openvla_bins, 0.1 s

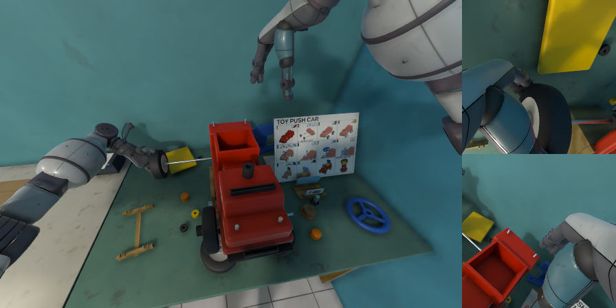R 102 -182 402, 0 75 66, -40 -60 69, 119, tips 21 -14 152, 30 130 154, 6 130 155. L -325 38 692, 93 21 -32, -6 -75 -66, 119, tips 22 11 152, 30 -135 150, 6 -135 154. Base. Head -9 41. Camera 1411, 0 -75 -66

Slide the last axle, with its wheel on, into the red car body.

128 128 128 128 128 128 255 128 128 128 128 128 128 128 128 128 139 127 130 128 130 126 237 128 128 128 128 128 128 128 128 128 128 128 128 128 128
